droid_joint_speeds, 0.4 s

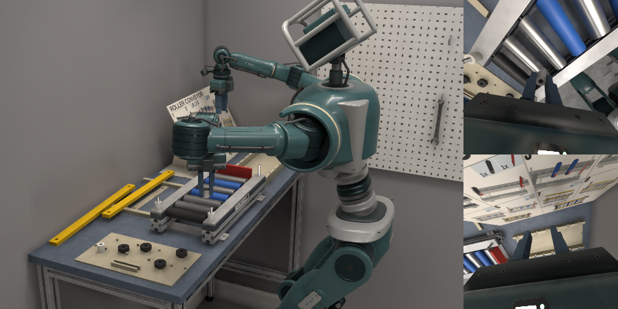R joints 91 48 -74 75 -95 106 27, 540 -342 1020, 0 -1 -100, -2 -100 1, 38. L joints 103 52 -107 128 -87 81 18, 348 183 923, 0 1 -100, -84 -55 0, 18. Torso joints 364. Base. Camera -318 1537 1586, 37 -86 -34, -92 -40 1

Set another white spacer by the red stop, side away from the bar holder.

[0.00, 0.00, 0.00, 0.00, 0.00, 0.00, 0.00, 0.66, 0.04, -0.79, 0.13, -0.12, 0.17, -0.09, 1.15, 1.00, -0.001, 0.000, 0.000, 0.000]
